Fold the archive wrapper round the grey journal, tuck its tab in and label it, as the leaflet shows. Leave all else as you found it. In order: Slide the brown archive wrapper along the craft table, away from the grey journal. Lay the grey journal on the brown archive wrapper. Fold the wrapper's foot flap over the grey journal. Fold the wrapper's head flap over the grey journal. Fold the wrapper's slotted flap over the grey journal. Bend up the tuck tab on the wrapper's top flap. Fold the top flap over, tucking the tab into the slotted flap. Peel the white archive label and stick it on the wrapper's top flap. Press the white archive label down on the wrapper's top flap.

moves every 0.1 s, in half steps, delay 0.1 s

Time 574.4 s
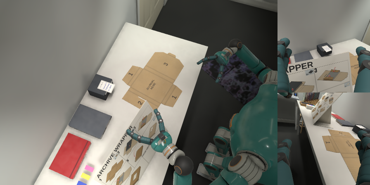C564 R595774416427513433433467566126t500425646i512574647m488574647e695809431 L501726325437513577578502563126t500575645i512426647m488426647e546777234

hold
R500494500 L500494500
R500482500e507478505 L502482499e507472487
R500468500501500502500e510458506 L502466499501500502500e512452480
R502456499e510448506 L504452498e512440480
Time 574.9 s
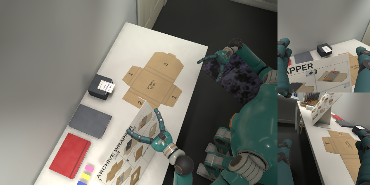C564 R595771416427513433433467566126t500425646i512574647m488574647e695807432 L502723324437512577578503563126t500575645i512426647m488426647e547774233

R500446500e506446511 L502444499e508434485
R500446500501500502500e502448508 L502444499e507436487
R500452500e504452503 L502452499501500502500e510446490
R500458500e504454498 L502458499e511452492
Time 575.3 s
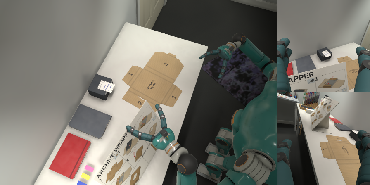C564 R595759416427513433433465566126t500425646i512574647m488574647e696795433 L502711324437512577578503563126t500575645i512426647m488426647e548760229

R500460500e504454495 L502458499e512452493
R502458499e504452495 L502458499e514448492
R502458499e504452495 L500458500e516448491
R500460500e504452495 L500458500e516446491
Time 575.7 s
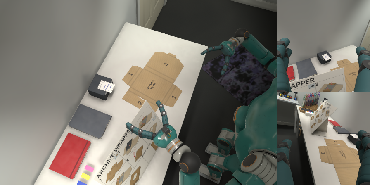C564 R596750416427513433433465566126t500425646i512574647m488574647e697785433 L503701324437511577577503563126t500575645i512426647m488426647e551749227

R500462500e503452494 L498462501e518446490
R498476501499500498500e506458490 L496478502499500498500e522454490
R498492501498500496500e507466487 L493496504498500496500e522466490
R498504501 L493510504e512484493
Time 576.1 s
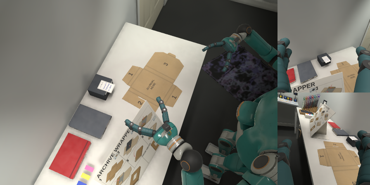C564 R595743416427513433433466566126t500425646i512574647m488574647e698775431 L502694324437511577577503563126t500575645i512426647m488426647e555737225

R499508503 L495512503
hold
hold
R502494499
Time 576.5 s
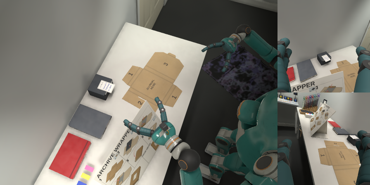C564 R595744416427513433433467566126t500425646i512574647m488574647e698773430 L501696325437513577578502563126t500575645i512426647m488426647e556736225

L502496499500500500500
B503503500
B509508501
B514513502
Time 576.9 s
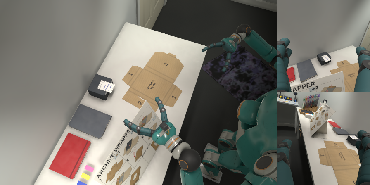C564 R595744416427513433433467566126t500425646i512574647m488574647e698773430 L501695325437513577577503563126t500575645i512426647m488426647e556735225

B519518503
B524522503
B528526503
B531529503
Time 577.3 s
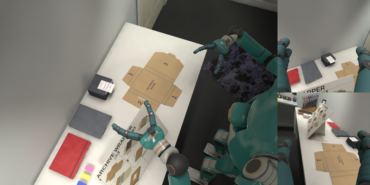C564 R582744413428513432432467566126t500425646i512574647m488574647e686773428 L488695320436513576577502564126t500575645i512426647m488426647e546735221

B534532504
B537534505
B539536505
B540537504
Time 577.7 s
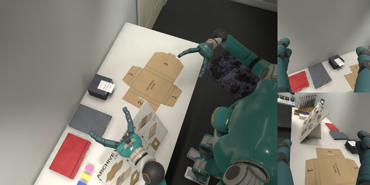C564 R560744407429513431431467565126t500425646i512574647m488574647e666773424 L468696313435513575576502565126t500575645i512426647m488426647e527735215

B540537504
B539536505
B537535505
B536534504
